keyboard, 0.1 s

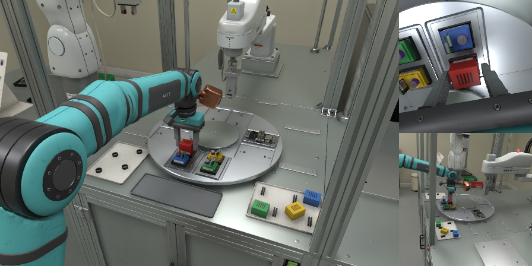R -44 572 822, 0 100 0, -93 0 37, 53. Base. Camera 647, 0 54 84, 100 0 0

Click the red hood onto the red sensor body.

> r8 s1
